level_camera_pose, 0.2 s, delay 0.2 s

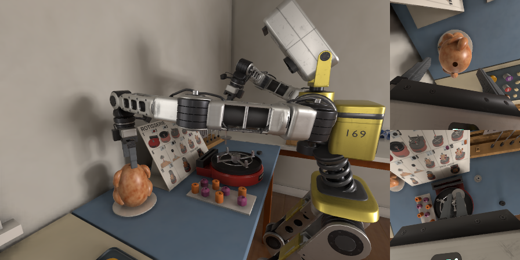R 147 125 903, -35 91 21, 51 -1 86, 8. L -241 253 616, 0 100 0, 52 0 -86, 110. Base. Camera 435, -1 24 97, 100 3 0
R537531476465591521551499586008 L440563404500600500552500414110 B500500500

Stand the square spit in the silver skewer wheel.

R545535458464591520548499587000
